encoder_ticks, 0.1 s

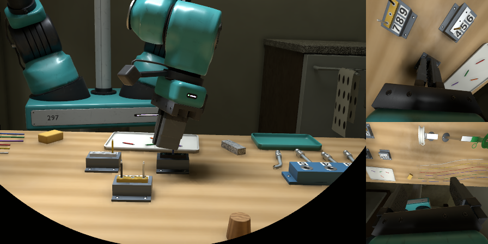R joints -8 27 82 -21 75 14, 643 -309 1145, 0 0 -100, 0 -100 0, 94. L joints -16 55 80 -9 44 -59, 723 45 874, 4 -25 -97, -99 -16 0, 8. Camera 1346 -107 1067, -93 27 -24, 27 96 3
1960,2355,2984,1813,2897,2207,94,1866,2676,2963,1946,2550,1376,8

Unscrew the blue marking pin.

1960,2355,2984,1813,2897,2206,94,1868,2693,2920,1977,2633,1113,9
